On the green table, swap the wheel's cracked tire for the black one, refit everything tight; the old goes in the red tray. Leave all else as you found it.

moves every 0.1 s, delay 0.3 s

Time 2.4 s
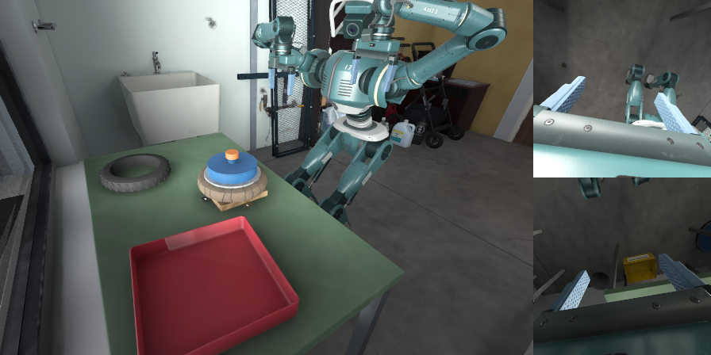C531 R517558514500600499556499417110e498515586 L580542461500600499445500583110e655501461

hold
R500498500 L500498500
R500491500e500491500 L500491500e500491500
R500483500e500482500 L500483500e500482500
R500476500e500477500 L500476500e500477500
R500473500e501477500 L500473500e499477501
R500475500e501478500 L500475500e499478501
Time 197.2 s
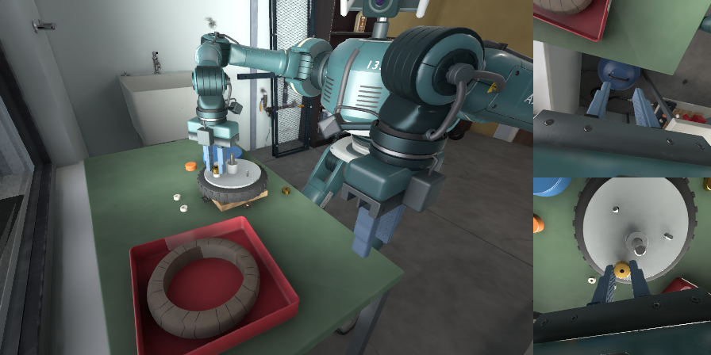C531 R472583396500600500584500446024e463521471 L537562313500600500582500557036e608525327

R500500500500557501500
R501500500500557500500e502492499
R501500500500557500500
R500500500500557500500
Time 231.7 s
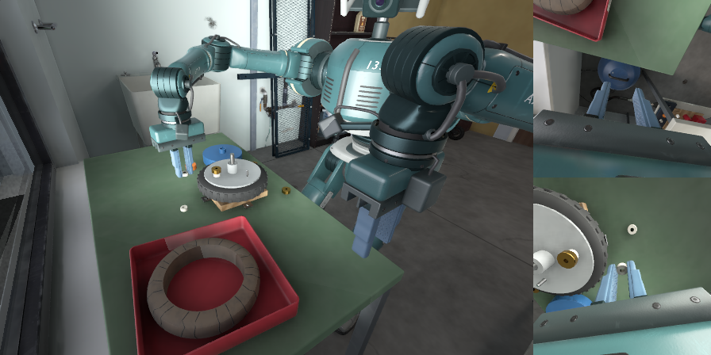C531 R449588392501600500420501439017e464525465 L537562313500600500582500557036e609525327

R500515499
R501511500
hold
hold
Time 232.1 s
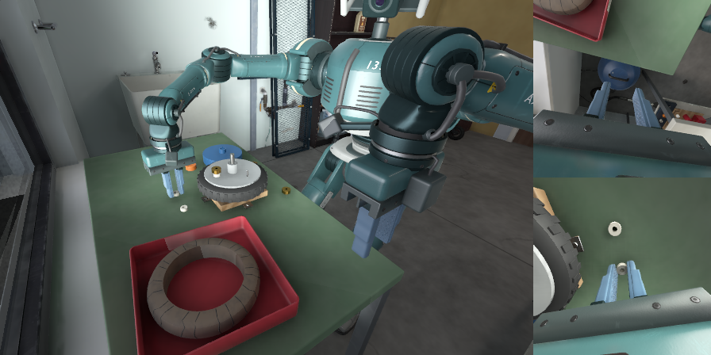C531 R445600391500600500420500439017e464531463 L537562313500600500582500557036e609525327

hold
R500500500500500500510
R500500500500500500508
hold
hold
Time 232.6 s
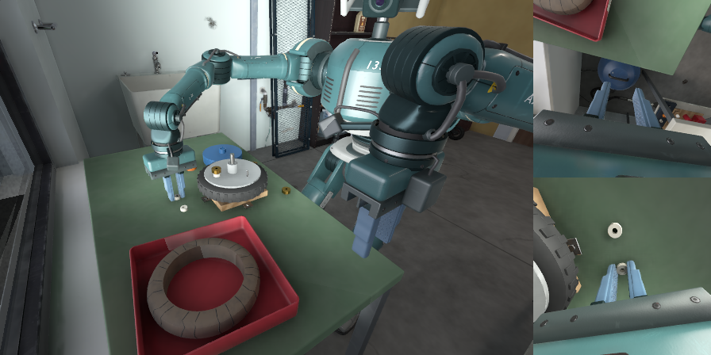C531 R445601391500600500420500439017e464531463 L537562313500600500582500557036e609525327

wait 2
R500494500
R500486500
R500478500
R500476500
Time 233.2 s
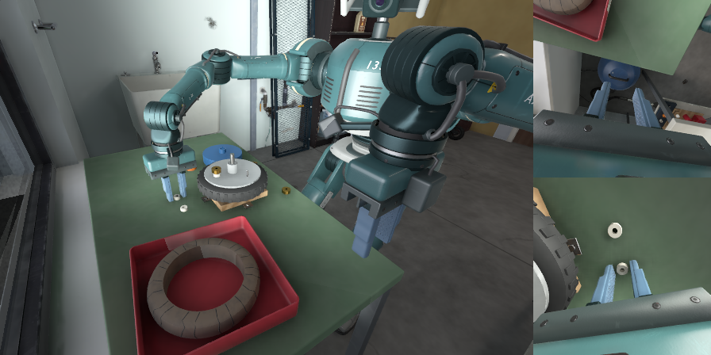C531 R445601391500600500420500439025e464531463 L537562313500600500582500557036e608525327

R500484500
R500495500
R500505500
R500510500
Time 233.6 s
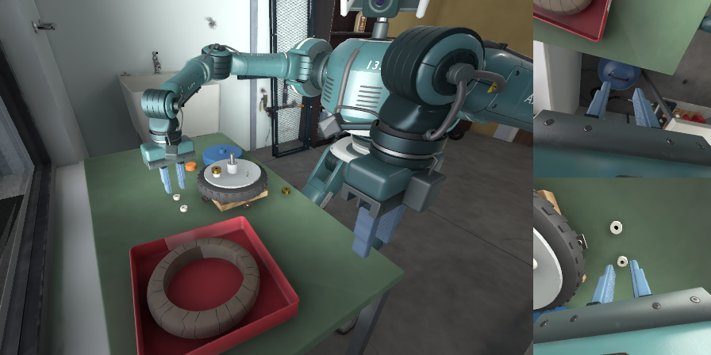C531 R445592391500600500420500439025e464527464 L537562313500600500582500557036e608525327

R500508500
hold
hold
R500500500
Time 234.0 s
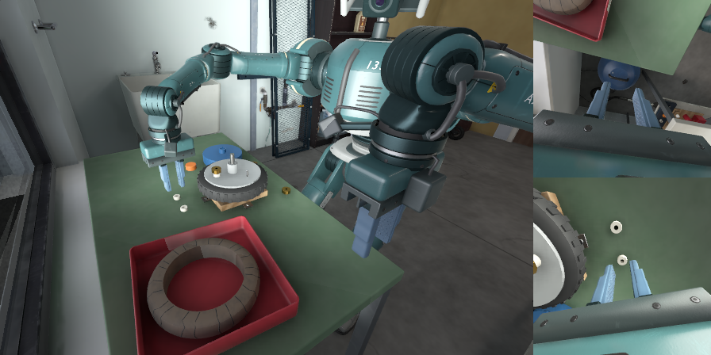C531 R445594391500600500421500439025e464528463 L537562313500600500582500557036e608525327

R500501500
R500506500
R500512500
R500515500
R500514500
R500509500
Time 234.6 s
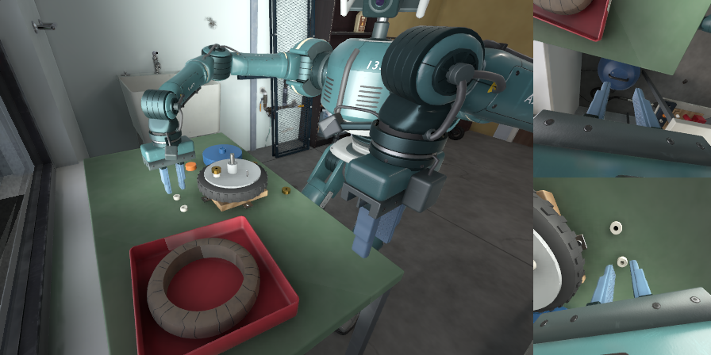C531 R445596391500600500420500439025e464529463 L537562313500600500582500557036e609525327

hold
hold
R500500500500500500496
hold
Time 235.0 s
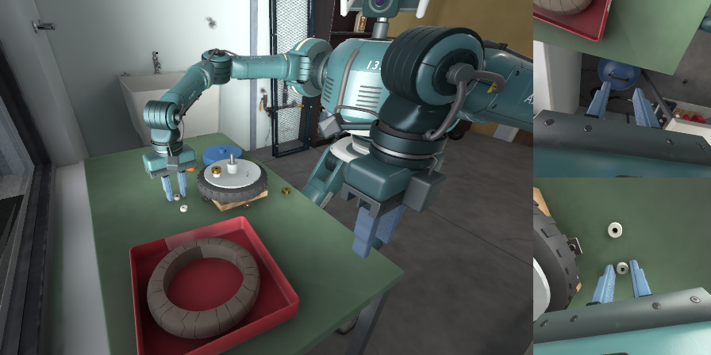C531 R445601391500600500420500439025e464531463 L537562313500600500582500557036e608525327

R500500500500500500496
R500500500500500500496
hold
R500500500500500500496
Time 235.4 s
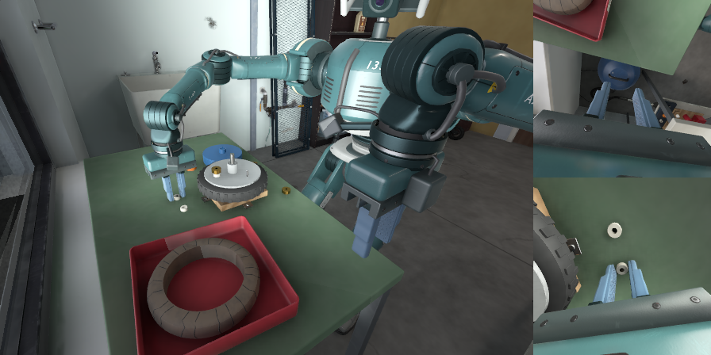C531 R445601391500600500420500439020e464531463 L537562313500600500582500557036e608525327

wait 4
R500492500
R501483500
R507468501
R515458502
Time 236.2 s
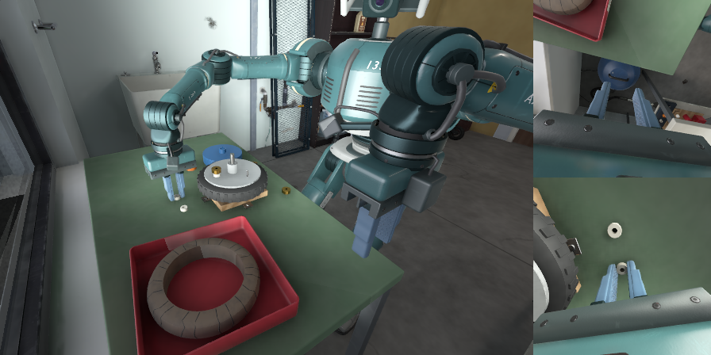C531 R445601391500600500420500439017e464531463 L537562313500600500582500557036e609525327

R527455503
R539459504
R548464505e502474508
R553471505
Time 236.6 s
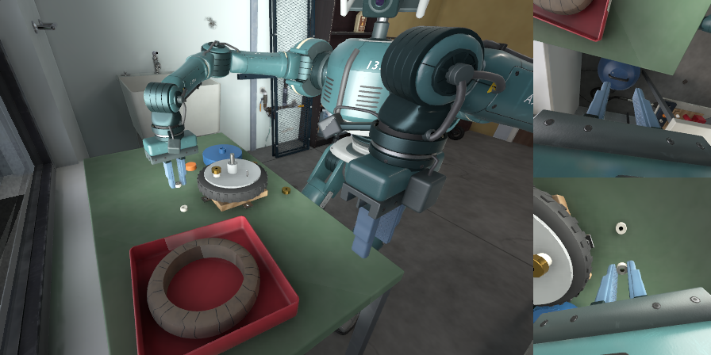C531 R450586392500600499420499439017e464522466 L537562313500600500582500557036e608525327

R556479506
R556487506
R550497505
R541505504
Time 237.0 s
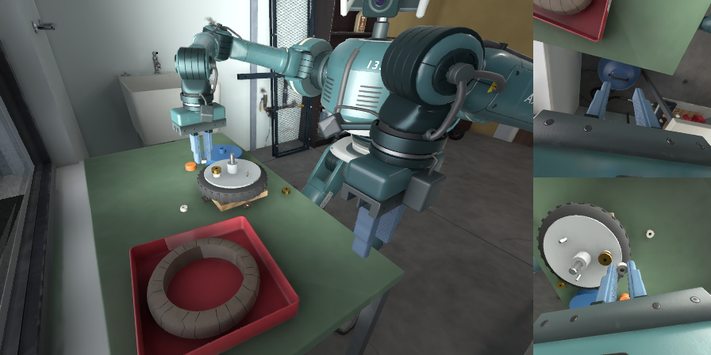C531 R471572394499600500421499439017e465513470 L537562313500600500582500557036e608525327

R525512503
R510515501
R502511500
R500504500
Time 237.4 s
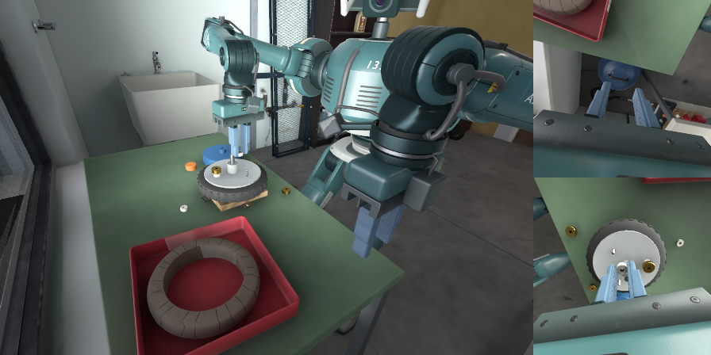C531 R490571397500600500421500439017e466511468 L537562313500600500582500557036e608525327

hold
hold
R498493500
R495487499
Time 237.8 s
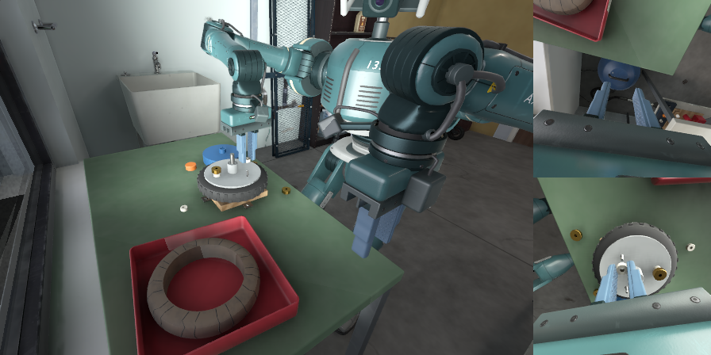C531 R491575397500600500421500439017e466513467 L537562313500600500582500557036e608525327

R484486498
R470490497
R457498495
R448508494e497508503
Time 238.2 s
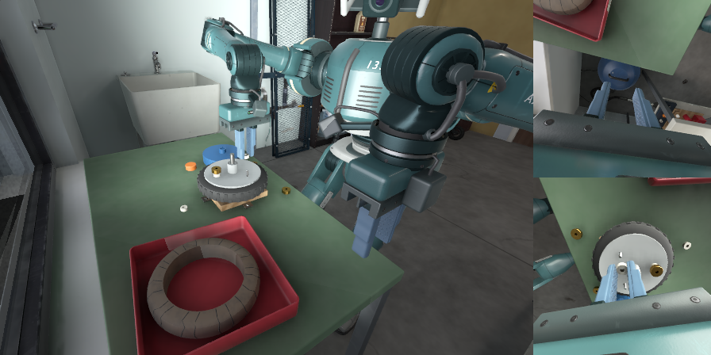C531 R488571397500600500421500439017e466512468 L537562313500600500582500557036e609525327

R445517494e497512500
R447523495e498514495
R451531495
R457538495
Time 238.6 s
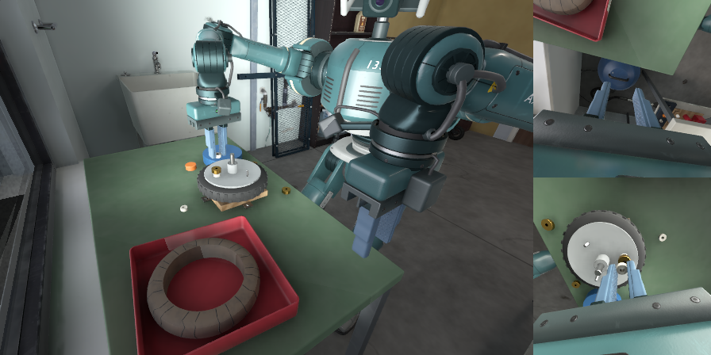C531 R468573394501600500421501439017e464515469 L537562313500600500582500557036e609525327

R466542496
R474543497
R486535498
R495525499
